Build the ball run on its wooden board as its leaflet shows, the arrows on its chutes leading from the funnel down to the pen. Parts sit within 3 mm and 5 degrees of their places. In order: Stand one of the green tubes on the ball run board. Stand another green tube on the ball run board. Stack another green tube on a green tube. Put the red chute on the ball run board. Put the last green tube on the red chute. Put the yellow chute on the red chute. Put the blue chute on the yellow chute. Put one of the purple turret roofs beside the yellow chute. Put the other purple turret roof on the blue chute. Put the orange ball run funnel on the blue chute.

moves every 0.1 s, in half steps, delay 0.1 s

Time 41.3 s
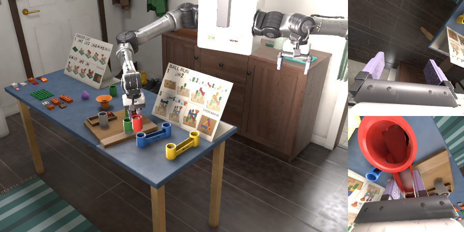C530 R450692583500600499406500465032e436626663 L618628561500600500412500548094e692596592

R435494562500430500500
R435506562500432500500
R434520565500434500500
R434526565500438500500
R440530560501456502500
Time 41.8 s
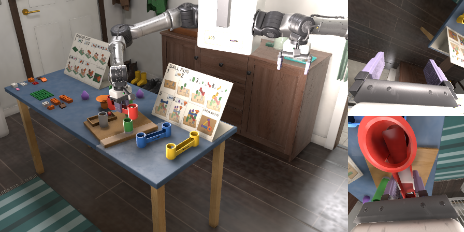C530 R433692599500600499443500418032e429625680 L618628561500600500412500548094e692596592

R450530549501476502500
R467524530500490500500e494498524
R482518515
R494510505
R498506501
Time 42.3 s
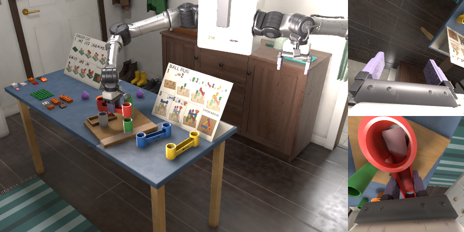C530 R424699608500600500457500410032e427626685 L618628561500600500412500548094e692596592

hold
hold
hold
R502510499500498500500
R503520500
R503526500
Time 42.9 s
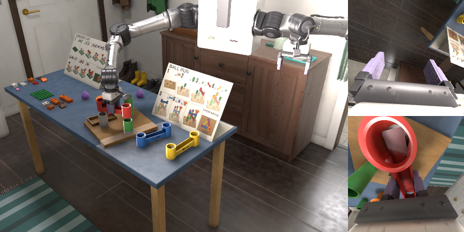C530 R424700608500600500458500409032e428627685 L618628561500600500412500548094e692596592

R500524500
R499522498
R500518500
hold
R501506502500500500500
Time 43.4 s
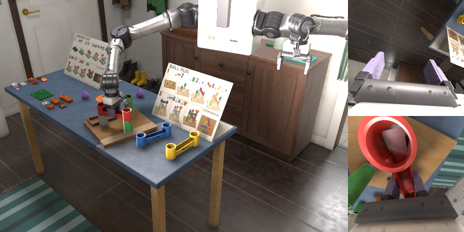C530 R424706608500600500458500409032e429629683 L618628561500600500412500548094e692596592

hold
hold
R501506502500500500514
hold
hold
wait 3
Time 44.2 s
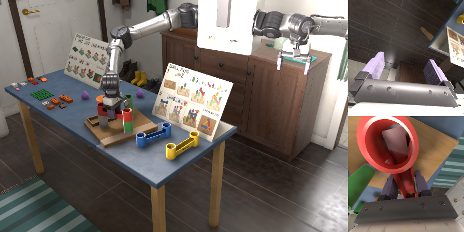C530 R424707608500600500458500409046e429630683 L618629561500600500412500548094e692596592

hold
hold
R500484500
R498466501
R496446508
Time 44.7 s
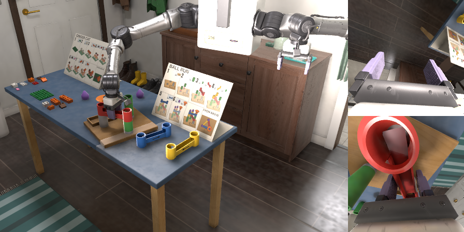C530 R424704608500600500458500409046e428628684 L618628561500600500412500548094e692596592

R495438522500502500518
R490438547500508500500
R486450574500512500500
R479464600500518500500
R478478614500520500500e490468610
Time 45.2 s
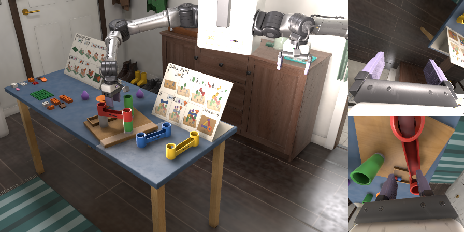C530 R422690619499600500453499412052e424621701 L618628561500600500412500548094e692596592

R476490624500524497500
R476498624500524497500
R477506626502524499500
R477510623500524500500
R476516621500524500500
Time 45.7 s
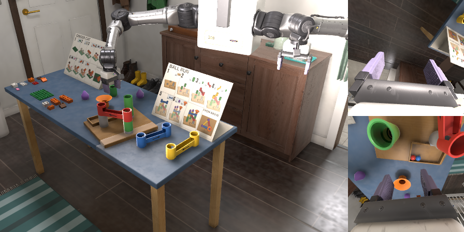C530 R416689651500600500435500424064e426614730 L618628561500600500412500548094e692596592

R474524623500524500500
R476530621502522499500
R476534619502522499500
R476540616500524500500
R476544616500524500500
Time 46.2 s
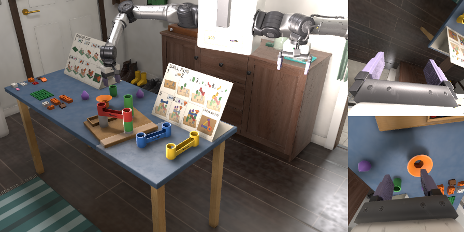C530 R409696682500600500421500439064e433608750 L618628561500600500412500548094e692596592

R478546614500520500500
R479544606500516500500
R483540589500510500500
R487534568500506500500
R492526540
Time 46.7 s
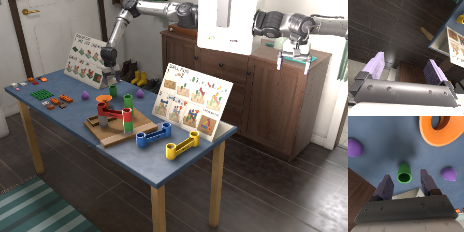C530 R404707709500600499413500451064e437604758 L618628561500600500412500548094e692596592

R495518519
R499512506
hold
R500502500
hold
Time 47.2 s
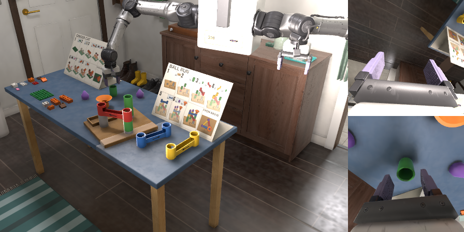C530 R403711713500600499412500452064e437604757 L618628561500600500412500548094e692596592

hold
hold
R498514501
R500530503
R500546503
R501550502501500502473
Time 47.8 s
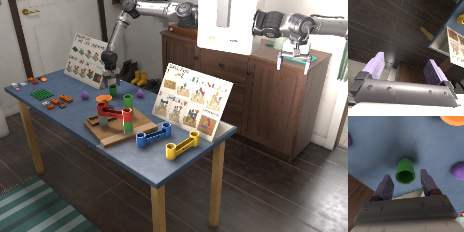C530 R403716713500600499412500452064e435607754 L618628561500600500412500548094e692596592

R500540500
R500526500
hold
hold
R500500500500500500490
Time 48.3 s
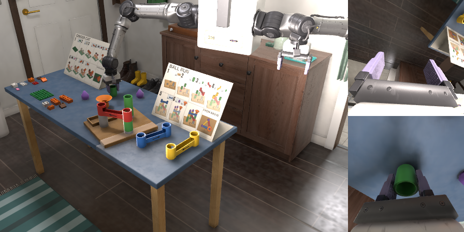C530 R403722713499600500412499452045e434610751 L618628561500600500412500548094e692596592

R500500500500500500490
R500500500500500500490
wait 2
R499484496
R500466487
R501448463500504500500
R502438436502508499500
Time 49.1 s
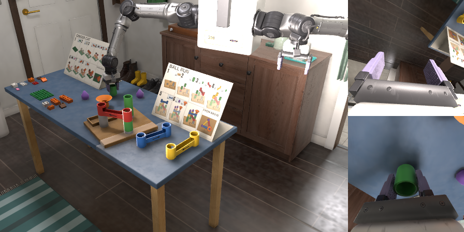C530 R403718712499600500412499452045e435608753 L618628561500600500412500548094e692596592

R503430409502516499500
R503428394499522498500
R505428384499526498500
R505432381500526500500
R504436380500528500500
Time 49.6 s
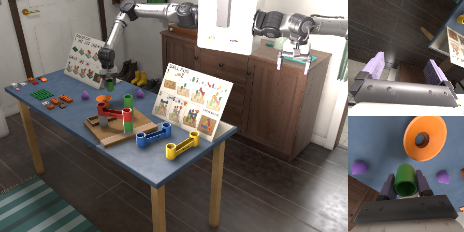C530 R404699686500600500405500468045e432609747 L618629561500600500412500548094e692596592

R504442377500528500500e471518431
R505448374500528500500e469512419
R504454370500526500500e472514406
R504462370500526500500e475518398
R506468370500526500500e480514392
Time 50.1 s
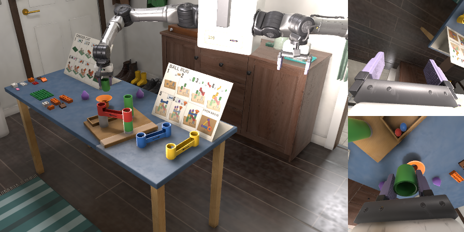C530 R405685654500600500400500492045e425614726 L618629561500600500412500548094e692596592

R505474368500526500500
R505480371500524500500
R505488384498516501500
R506494407498508501500
R501502439
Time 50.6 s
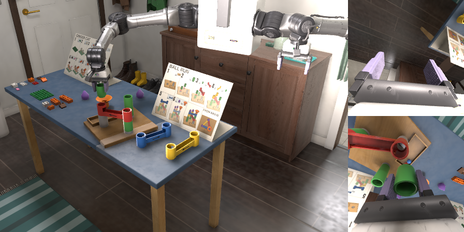C530 R407680622500600500401500511045e424617698 L618628561500600500412500548094e692596592

R499508467
R500510490
R502506499
hold
hold
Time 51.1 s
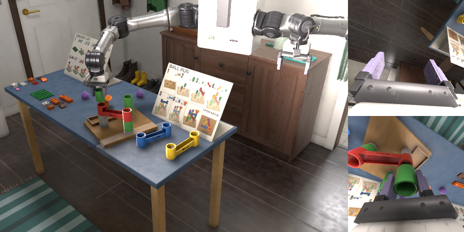C530 R407681616500600500401500512045e424618694 L618628561500600500412500548094e692596592

R501512502
R501522502
R501526502
R501522502
R501520502
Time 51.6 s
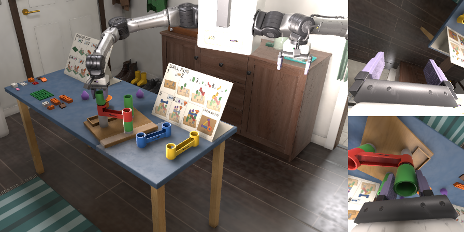C530 R407686616500600500401500512045e425620693 L618628561500600500412500548094e692596592

R500518500
R500512500
R500506500
hold
hold
R500506500500500500514
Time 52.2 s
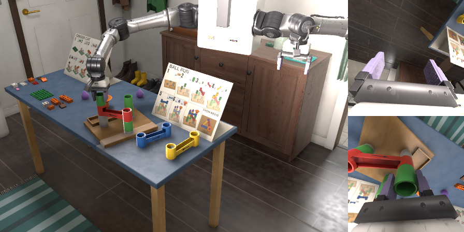C530 R407688616500600500401500512045e425621693 L618629561500600500412500548094e692596592

hold
hold
hold
hold
hold
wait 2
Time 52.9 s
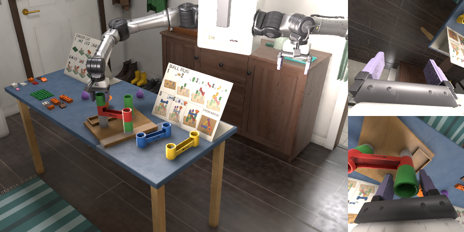C530 R407689616500600500401500512059e425621693 L618628561500600500412500548094e692596592

R500482500e497486500
R500464500
R500444500
R504438499500500500494
R518446490
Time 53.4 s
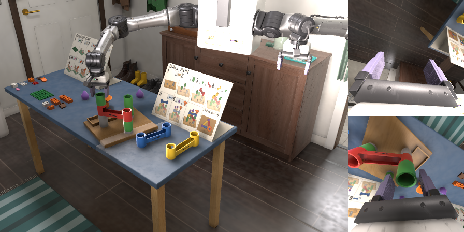C530 R407679616500600500401500512059e424617694 L618628561500600500412500548094e692596592

R537462479500502500500
R566482466502508499500
R591492456502514499500e506496466
R607502447500520500500e509498451
R613510442500524500500
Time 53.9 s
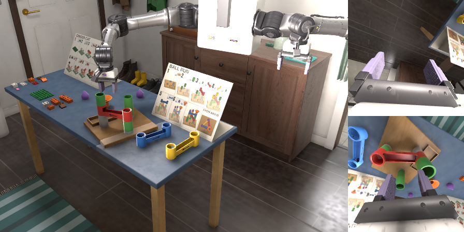C530 R426674607500600500402500521053e425615688 L618628561500600500412500548094e692596592

R615518441500526500500
R616522443499526498500
R615528444499526498500
R612532444500526500500e534522425
R613538442500526500500e542524419
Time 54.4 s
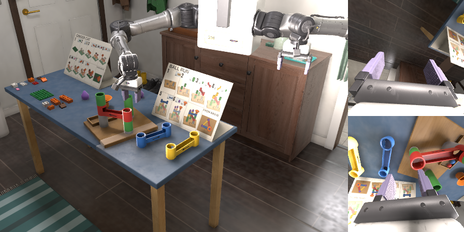C530 R455680592500600500410500543053e432620669 L618628561500600500412500548094e692596592

R612542444500526500500e547526419
R609548446499526498500
R607552447499526498500
R606556449500526500500
R604558447500524500500
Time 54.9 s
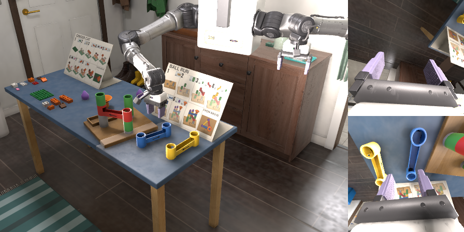C530 R483692578500600500423500563053e447630649 L618628561500600500412500548094e692596592

R603560448500522500500e580538434
R597558451499520498500e582536439
R582552458500512500500e575532453
R564544468498506501500e563528463
R539534481e540518480
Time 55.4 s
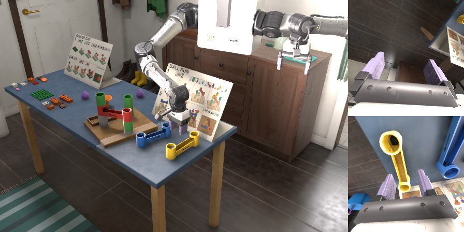C530 R506706567500600501432500574053e467639635 L618628561500600500412500548094e692596592

R518522490
R505512496
R500508500
hold
hold
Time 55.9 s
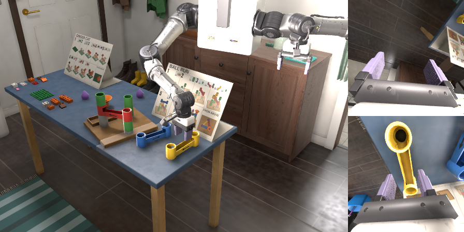C530 R509710565500600500432500574053e470641634 L618628561500600500412500548094e692596592

hold
R500512500
R498526501
R498544501
R498554501
R500558500
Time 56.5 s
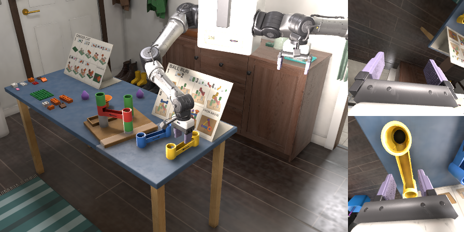C530 R508716566500600500432500574053e472645634 L618628561500600500412500548094e692596592

R501550502500500500471
R500534500
R500520500
hold
R500504500
